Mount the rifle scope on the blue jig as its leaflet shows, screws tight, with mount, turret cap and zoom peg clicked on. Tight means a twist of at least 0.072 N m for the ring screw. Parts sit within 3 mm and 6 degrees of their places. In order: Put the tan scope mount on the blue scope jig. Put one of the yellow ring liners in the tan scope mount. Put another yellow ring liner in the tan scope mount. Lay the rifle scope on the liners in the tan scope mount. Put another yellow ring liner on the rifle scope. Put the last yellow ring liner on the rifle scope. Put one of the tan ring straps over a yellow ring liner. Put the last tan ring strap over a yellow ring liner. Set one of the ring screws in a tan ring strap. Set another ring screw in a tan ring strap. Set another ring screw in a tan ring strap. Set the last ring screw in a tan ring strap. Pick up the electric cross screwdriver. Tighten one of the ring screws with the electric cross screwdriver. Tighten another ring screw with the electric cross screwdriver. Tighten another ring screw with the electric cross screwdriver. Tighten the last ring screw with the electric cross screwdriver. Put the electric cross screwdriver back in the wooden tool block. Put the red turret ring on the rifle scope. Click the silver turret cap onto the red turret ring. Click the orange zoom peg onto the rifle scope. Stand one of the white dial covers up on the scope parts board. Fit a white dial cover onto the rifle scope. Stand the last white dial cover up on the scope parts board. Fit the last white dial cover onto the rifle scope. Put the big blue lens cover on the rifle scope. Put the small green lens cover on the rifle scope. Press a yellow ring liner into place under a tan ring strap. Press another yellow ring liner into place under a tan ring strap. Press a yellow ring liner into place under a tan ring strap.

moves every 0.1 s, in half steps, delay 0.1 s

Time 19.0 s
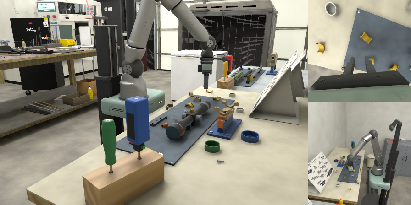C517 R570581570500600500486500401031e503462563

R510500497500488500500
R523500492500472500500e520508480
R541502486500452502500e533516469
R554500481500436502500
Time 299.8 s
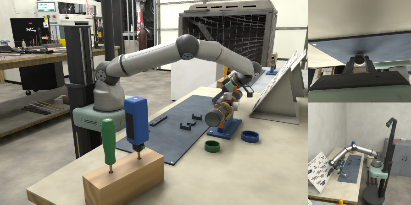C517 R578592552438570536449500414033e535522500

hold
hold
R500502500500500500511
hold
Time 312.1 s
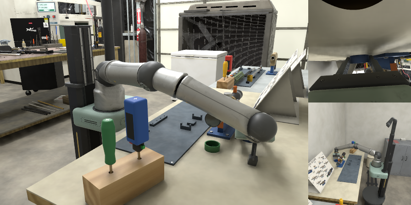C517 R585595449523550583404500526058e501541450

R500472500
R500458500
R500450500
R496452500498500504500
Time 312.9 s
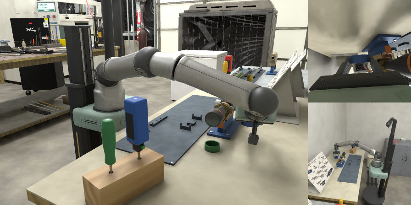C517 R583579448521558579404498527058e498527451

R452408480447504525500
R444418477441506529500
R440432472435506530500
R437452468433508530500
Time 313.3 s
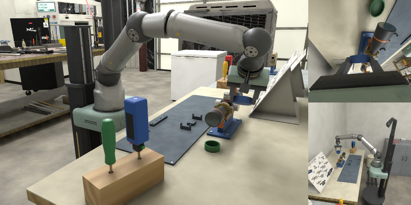C517 R573559443510586550406491533058e492499463

R435466468431508528500e474412582
R435478468429508528500e476424582
R437488468429508526500e483438581
R442498471434508522500e489454573
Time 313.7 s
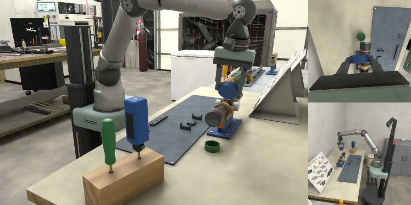C517 R558551437491600501410491544058e487479481

R448506473440506519500e495470558
R463520483459504514500
R481532490475502508500
R492542495489502505500
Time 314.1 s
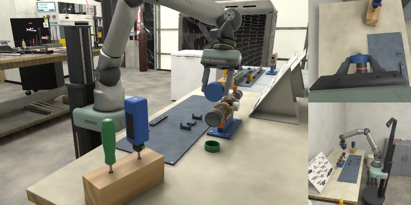C517 R548551432477590463413498550058e485472493

R498544500
R500546500500500500500
R500546502
R502544500
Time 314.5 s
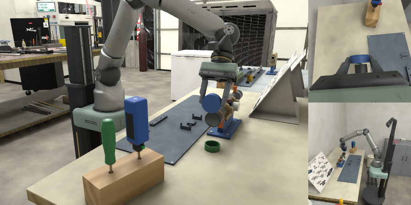C517 R546560430474587457414499551058e487473493

R500542500
R500542500
R500538500
R500528500
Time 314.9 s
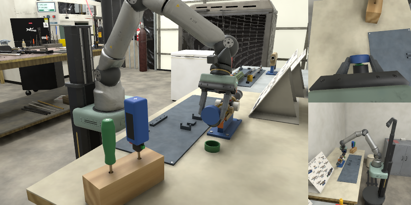C517 R546571431474587457414500551058e490476491

R500518500
hold
R500502500
hold
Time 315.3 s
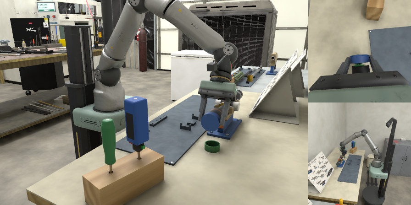C517 R546575431474587457414500551058e492477490

hold
R502500504
R501500506498500500500
R503500506
R503498508
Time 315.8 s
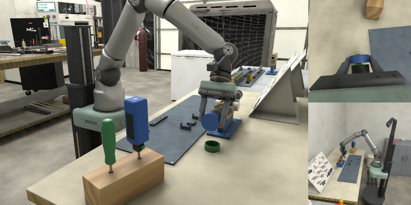C517 R547575431475587457414500551058e492477490

R505500511
R509500515
R510500517
R509500515
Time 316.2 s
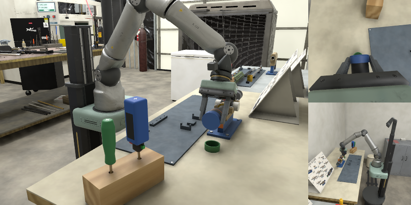C517 R548575434475586456414500551058e493477491

R507500511
R505500509
hold
hold
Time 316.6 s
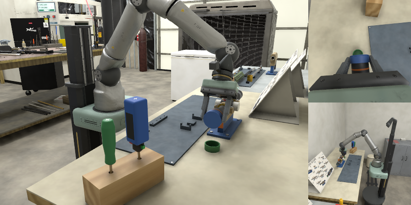C517 R549575436475586456414500551058e494477492

hold
R500500500500500500510
R500500500500500500507
hold
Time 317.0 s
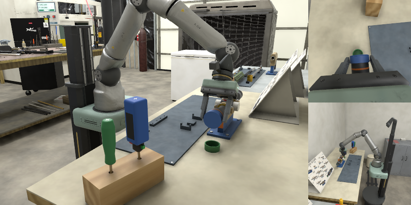C517 R549575436475586456414500551068e494477492

hold
R502492504
R505480511
R510464519e489490507
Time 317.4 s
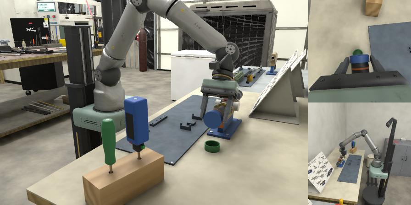C517 R550575437475586457414500551065e493477492

R516450526
R512452521502500498500
R507472511509500495500
R499488494521500488500
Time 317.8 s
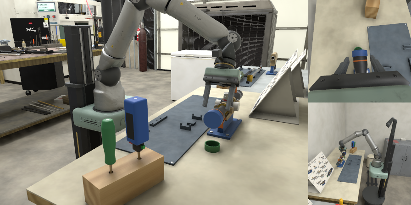C517 R552565441475587457414500550065e491474495

R495492486538500479500
R492492481551500472500
R490496473559500465500
R489498471564500462494e441524416
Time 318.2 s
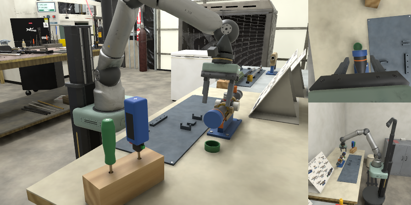C517 R551563439488597481414500551065e483473489

R487498471566500462500
R487504469566500462500
R487514469566500462500
R487532469566500462500
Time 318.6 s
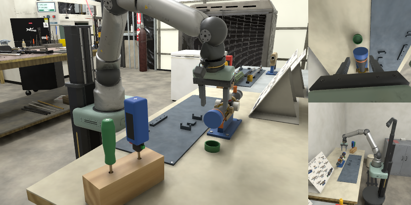C517 R549563433516595528414500551059e472481471

R487552469564500464500e458618388
R487570471559500465500
R486582473553500469500
R490574479540500476500
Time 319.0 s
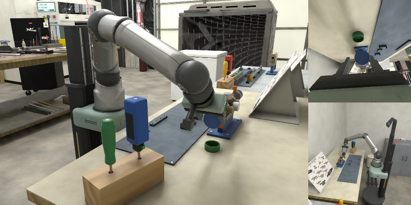C517 R546573426539565566414500550059e463504448

R493554487528500484500
R497530494515500491500
R498514496
hold
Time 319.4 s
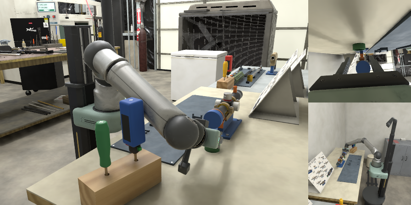C517 R544584423546543578414501550059e462524439

hold
hold
R502510504
R503522508
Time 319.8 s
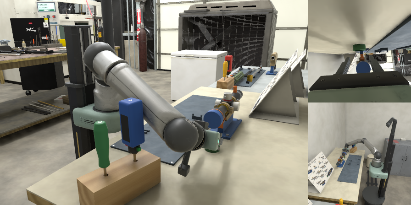C517 R544585423546542578414501550059e462525439

R510534517
R514538525502500502500
R515534530
R516524526
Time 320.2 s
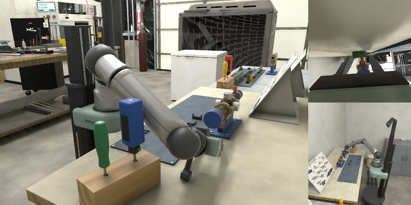C517 R547593427546542578414500550059e463527438

R512514519
R507506511
R502502504
hold
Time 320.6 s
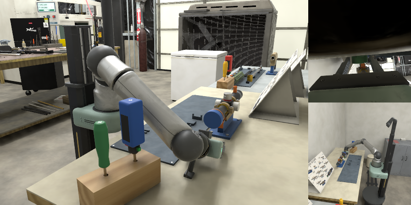C517 R549595431546542578414500550059e464527438

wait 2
R500498500500500500460
R500500500500500500460
R500500500500500500460
R500500500500500500490
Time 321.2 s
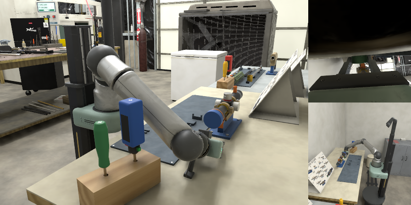C517 R549595431546542578414500550048e464527438

R500500500500500500490
R500500500500500500490
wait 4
R497486492
R491470483
R484452474
R479440468
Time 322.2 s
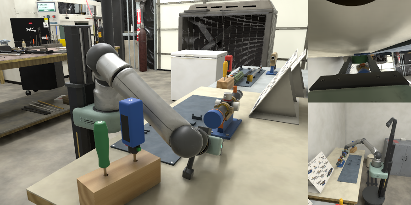C517 R547591428546542578414500550048e464525439

R477432462e486486503
R479432462
R488444479498498496500
R498454498495496493500
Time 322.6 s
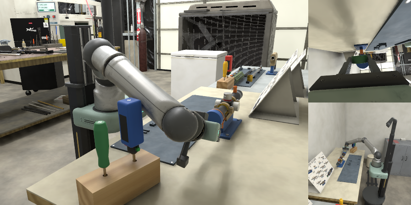C517 R543576420546542578414500550048e461522440

R507440515489494487500
R514418525482490480500
R521410538474484474500
R528418549469480469500
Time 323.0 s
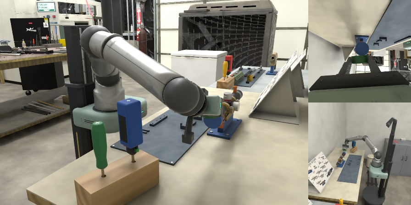C517 R545561424546546576412516544048e459513443

R533440559463474463500
R536462566458470456500e484454527
R540478570456466454500e484464523
R540484572454464456500
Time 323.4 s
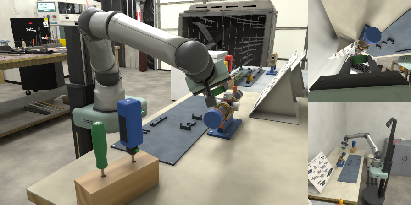C517 R553550438546554571416552515048e457500450

R539488574454462456500
R539490574454460456500
R540490572454460458500
R541488574451458459500
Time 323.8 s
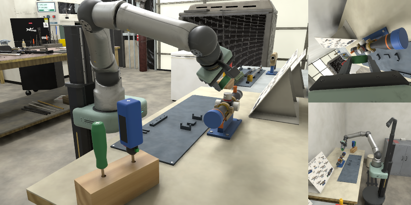C517 R562547454545563563440574470048e456493455

R541490574451456461500e508480519
R541492574453454464500e513486515
R540494572455452466500e519486516
R540496572453452466500e522486518
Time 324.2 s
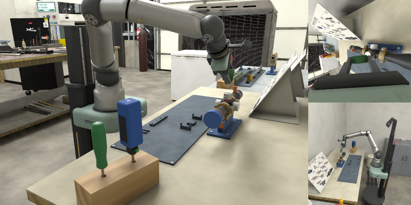C517 R571545470544571554479567429048e458488460

R539496574453452468500e526486518
R539498574455450470500
R541500574454448472500
R542500572454448474500
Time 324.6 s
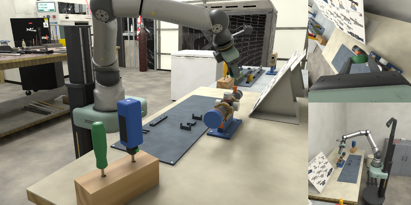C517 R580545486543579544524537410048e464485463

R539502574454446476500
R540508572454444476500
R540520570456444478500
R538530568457448482500
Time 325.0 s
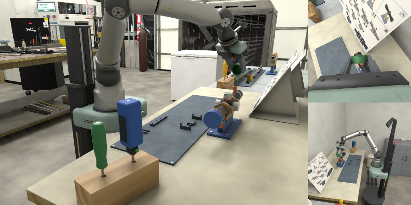C517 R589546502542584533564498423048e474483469

R531538557465456487500
R522542542475466490500
R512544523485480493500
R505544509
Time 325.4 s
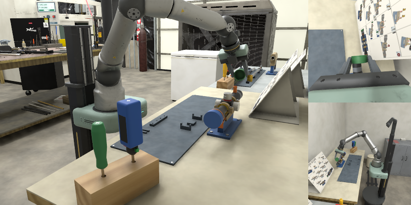C517 R595555513541588525583476449048e485484474

R502542502
R500544500500500500500e513516489
R500544500
R498544500
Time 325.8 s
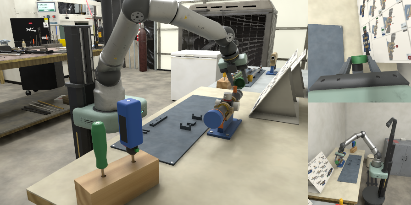C517 R596565514542588525583474451048e489486473

R500540500
R500536498
R500528500
R500518500
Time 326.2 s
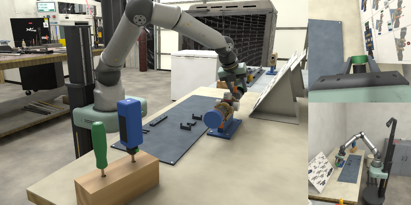C517 R596573514542588525583474451048e491489472

R500508500
hold
R500500500
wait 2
R498500498
R496500496502500502500
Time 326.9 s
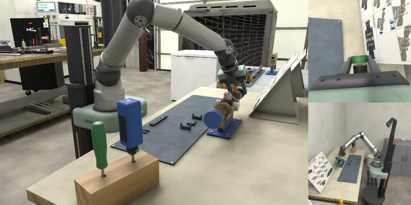C517 R596575514542588525583474451048e492489472

R497500494
R497500494
R495500491
R491500487
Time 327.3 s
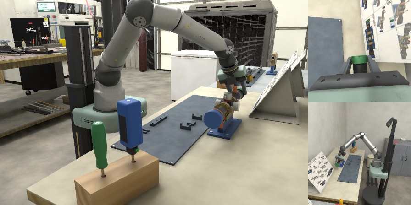C517 R595575513541588525583475451048e491490471

R490500483
R490500483
R493500487
R497500492
